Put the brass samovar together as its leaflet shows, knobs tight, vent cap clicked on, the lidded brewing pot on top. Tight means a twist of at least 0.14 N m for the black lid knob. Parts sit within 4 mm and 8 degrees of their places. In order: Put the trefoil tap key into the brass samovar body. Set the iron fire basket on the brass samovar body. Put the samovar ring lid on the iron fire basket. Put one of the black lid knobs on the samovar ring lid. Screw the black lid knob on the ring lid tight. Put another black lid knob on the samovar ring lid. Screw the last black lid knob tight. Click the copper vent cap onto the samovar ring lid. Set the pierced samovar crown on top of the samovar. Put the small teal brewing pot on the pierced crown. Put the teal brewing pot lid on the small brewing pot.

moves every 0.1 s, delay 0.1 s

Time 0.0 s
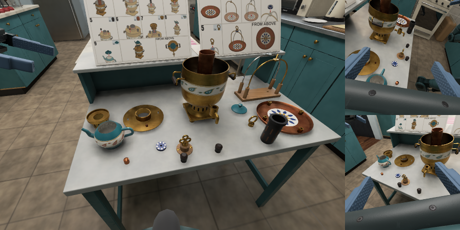C541 R566530293429526565566493575110e617589248 L435531330590537523528491404110e381564264

hold
R500498500 L500498500
R500493500e500493500 L500493500e500493500
R500486500e499486500 L500486500e500486499
R500480500e499480500 L500480500e500480500
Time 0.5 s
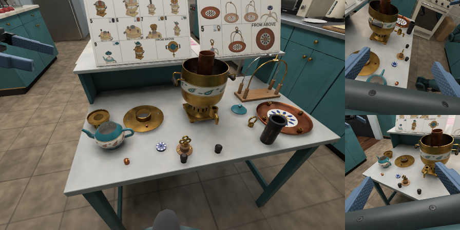C541 R566530293429526565566493575110e618590248 L435530330590537523528491404110e381565264

R500476500e502475500 L500476500e500477501
R500472500e505472501 L500472500e500475503
R500475500e503475501 L500475500e500477502
R500479500e500479500 L500479500e500479500
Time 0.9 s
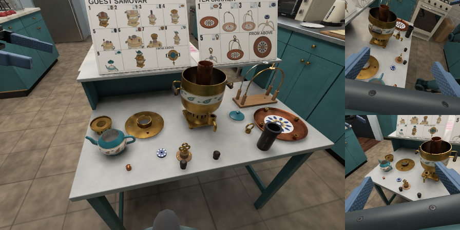C541 R566528293429526565566493575110e619589248 L435529330590537523528491404110e381564265

R500480500e499481500 L500481500e500480499
R500480500e499480500 L500480500e500480499
R500479500e500479500 L500478500e500478500
R500480500e499480500 L500480500e500479500
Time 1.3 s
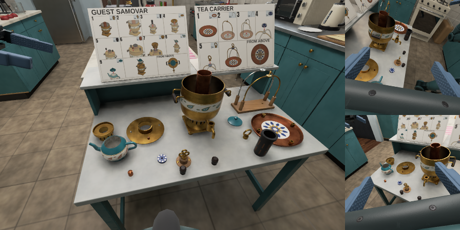C541 R566528293429526565566493575110e619588248 L435529330590537523528491404110e381564265

R500479500e500479500 L500479500e500479500
R500479500e500480500 L500480500e500479500
R500480500e499481500 L500480500e500480499
R500484500e496484499 L500483500e500481498
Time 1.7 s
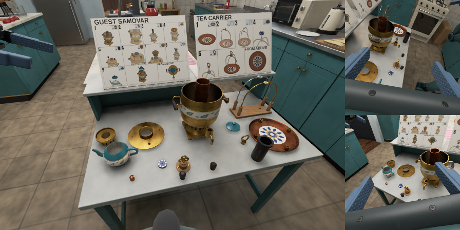C541 R566528293429526565566493575110e619588248 L435529330590537523528491404110e381564265

R500490500e494491498 L500489500e499487497
hold
hold
hold
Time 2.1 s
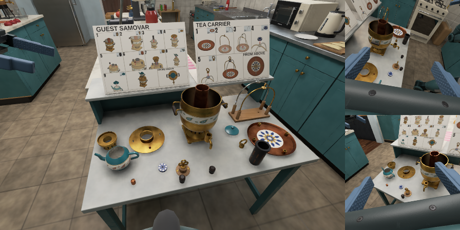C541 R566530293429526565566493575110e617590248 L435531330590537523528491404110e381564264

hold
hold
B501499502
B506494510
B514485523
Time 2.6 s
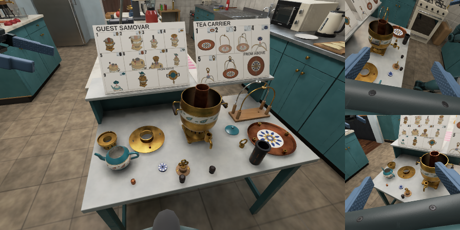C541 R566530293429526565566493575110e617589248 L435531330590537523528491404110e381564264

B521478534
B524476538
B521479534
B514486524
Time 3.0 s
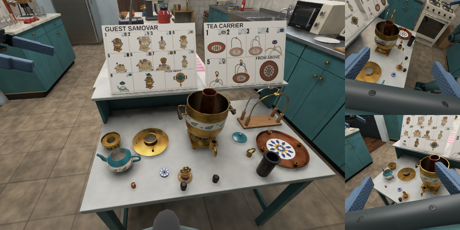C541 R566530293429526565566493575110e617589248 L435531330590537523528491404110e380564264

B505494510
hold
hold
hold
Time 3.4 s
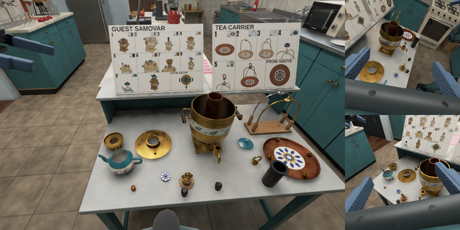C541 R566530293429526565566493575110e617589248 L435531330590537523528491404110e381564264

hold
hold
R501502503 L502503500
R505511520498503499500 L513517500499503501500
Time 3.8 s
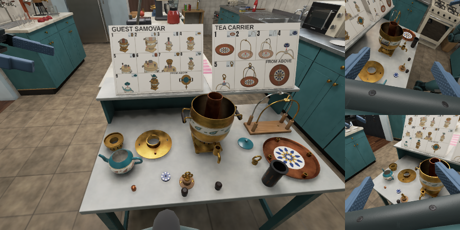C541 R566530293429526565566493575110e617589248 L435531330590537523528491404110e381564264

R509521539495505497500 L526532500499507502460
R511528545494506496500 L532540500499508502460
R510532544494507496500 L532541499498508501460
R507537537493508496500 L531540498498508501460
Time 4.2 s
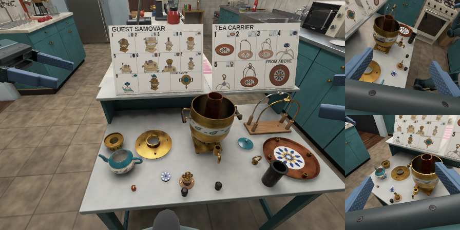C541 R569538307434532568570495571110e617591246 L444542330591539515520491403096e384570265

R505542532492509496500 L531540498499507502465
R502548526491510495500 L531541498500505502500
R499551520490511494500 L531540498500504502500
R498554517490512494500 L531541497500503502500
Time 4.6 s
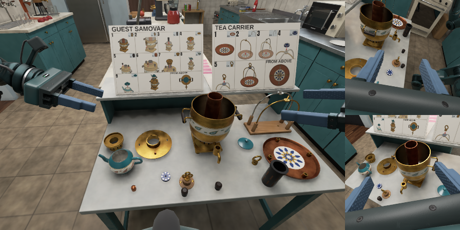C541 R571555321445544571578498562110e615593242 L458560329591541505511489401060e389578265

R498551516491511495500 L531540496501502502500
R499532509494506497500 L531539495502501502500
R500511503 L531540495502500502500
L531540495502500502500
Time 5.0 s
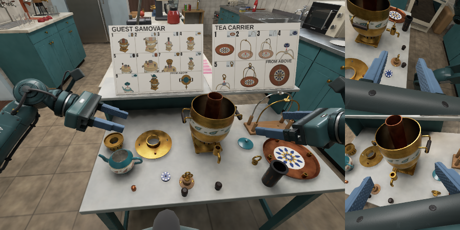C541 R571574328458556571586500551110e613596238 L471577327590544503507491401052e394586264

L530540495502500502500
L531541495502500501500e518520493
L531540495502499501500e519520493
L530540495502499502500
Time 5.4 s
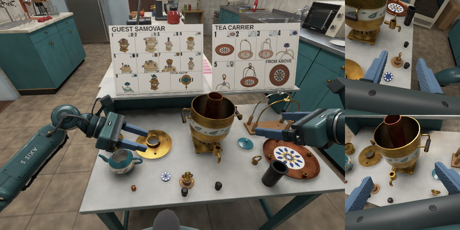C541 R571574328458556571586500551110e613596238 L485595325589546504507494400052e400594261

L530540495502500502500
L531540495502500502500
L531540495502500502500
L530540495502499502500
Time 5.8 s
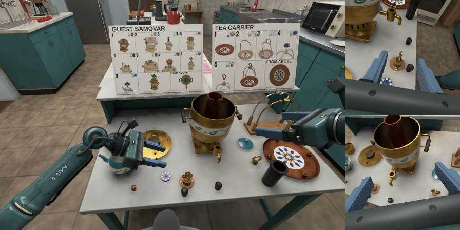C541 R571574328458556571586500551110e613596238 L499612323588548506508497400052e408601259

L528538495502499502500
L517523497
L506507499
L500500500
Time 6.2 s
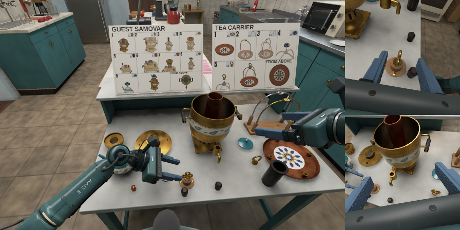C541 R571574328458556571586500551110e613596238 L510627322587550507509500400052e416606258

hold
hold
hold
L506509502500500500480
L512517504
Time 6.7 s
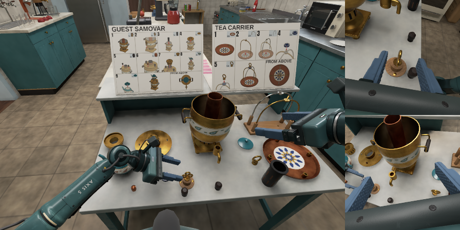C541 R571574328458556571586500551110e613596238 L510627322586550508509500400052e416606258

L515520503
L514519502
L511516501
L507511501
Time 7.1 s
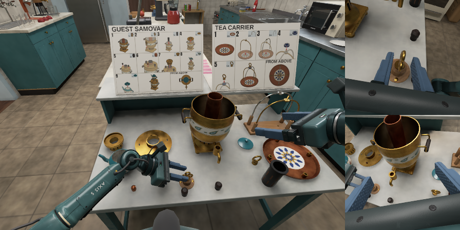C541 R571574328458556571586500551110e613596238 L516636323587550507509500400032e422607259

L504505500
L501502500
hold
L500500500500500500468
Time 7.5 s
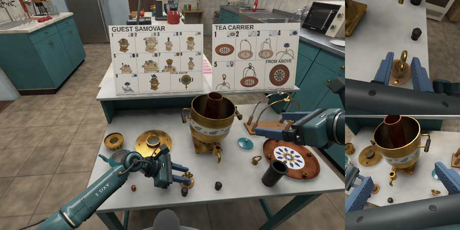C541 R571574328458556571586500551110e613596238 L518638323587550508509500400032e424608259

hold
hold
hold
hold
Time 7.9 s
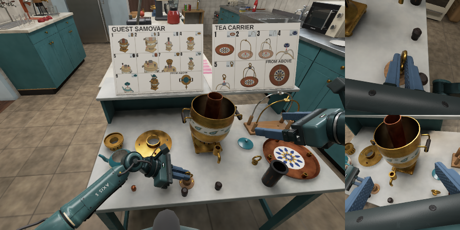C541 R571574328458556571586500551110e613596238 L518638323587550508509500400006e424608259

hold
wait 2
L500487500e499500500
L501473501
L506466504
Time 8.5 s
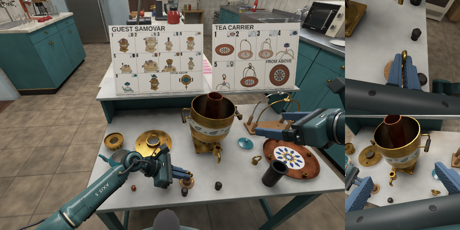C541 R571574328458556571586500551110e613596238 L518636323587550508509500400005e424608259

L512465507
L522463511
L529461515
L532460516
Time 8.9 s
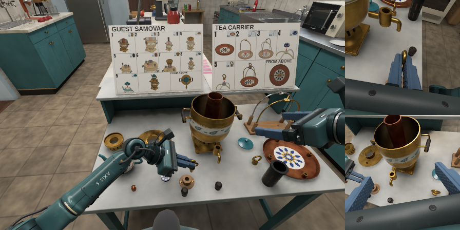C541 R571574328458556571586500551110e613596238 L523620326586550508509500400005e426605266

L531462515
L526469511500501499500
L518480506
L510491502
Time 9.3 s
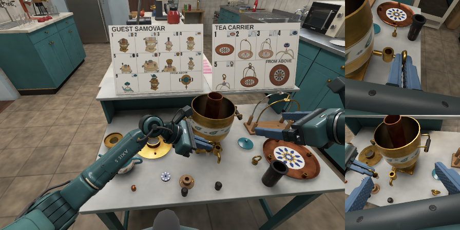C541 R571574328458556571586500551110e613596238 L536605332587550507508500400005e436599278

L504497500
hold
hold
L508502509
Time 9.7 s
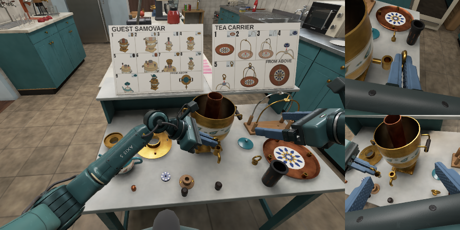C541 R571574328458556571586500551110e613596238 L538602333587549506508500400005e438598279

L517504518e521493509
L519505518500499501500e524492509
L515505515501499501500
L508506509
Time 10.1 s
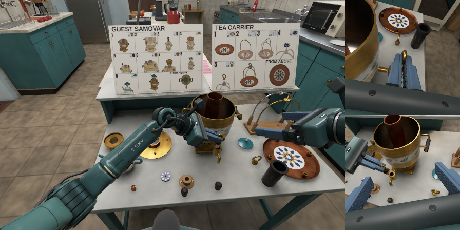C541 R571574328458556571586500551110e613596238 L545604339586550507508500400005e445596282

L503508503
L501508501
L500508500
hold
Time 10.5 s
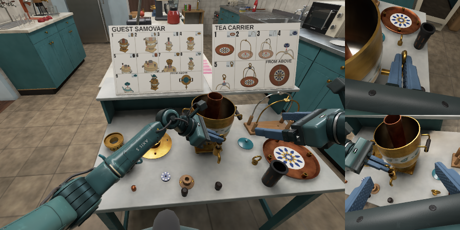C541 R571574328458556571586500551110e613596238 L546607341586550507508500400005e448595283

hold
hold
L500502500
L500504500
L500505500
